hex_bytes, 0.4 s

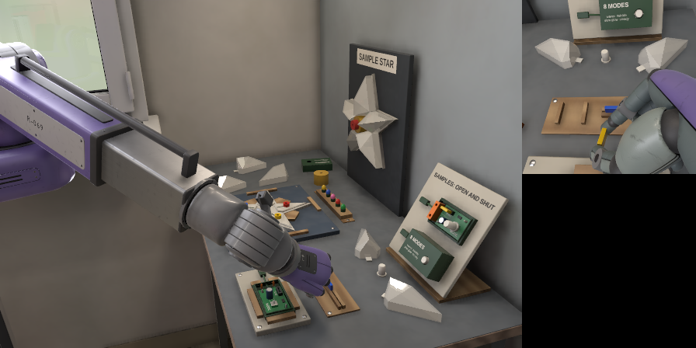R 45 480 674, -19 74 64, 97 22 2, 0, tips 15 33 122, 16 63 122, 7 33 74, -8 30 67, -17 31 60. Base. Camera 542, -2 38 92, 100 6 0

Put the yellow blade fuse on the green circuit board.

7D38BF7AE46CB019D1FFF8008008007FA7EE80280080C8147F67FA80E8027FE80E800800800
